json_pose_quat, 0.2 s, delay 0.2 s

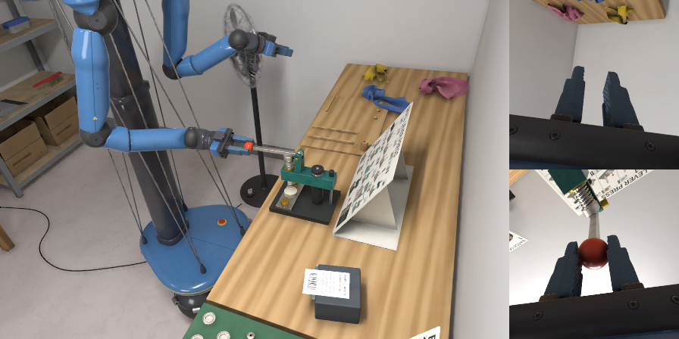R 430 -92 977, 100 -1 3, 0 94 35, 31. L 392 393 1109, 58 69 -43, -77 64 0, 24. Base. Camera 956 -1031 1717, -38 69 -61, 91 41 -10
{"right": {"position": [0.430, -0.092, 0.977], "rotation": [0.709, 0.127, 0.683, 0.124], "gripper": 0.031}, "left": {"position": [0.392, 0.393, 1.109], "rotation": [0.484, -0.356, 0.767, 0.227], "gripper": 0.024}, "base": [0.000, 0.000, 0.000]}

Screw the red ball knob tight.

{"right": {"position": [0.430, -0.090, 0.978], "gripper": 0.042}, "left": {"position": [0.392, 0.394, 1.109]}}
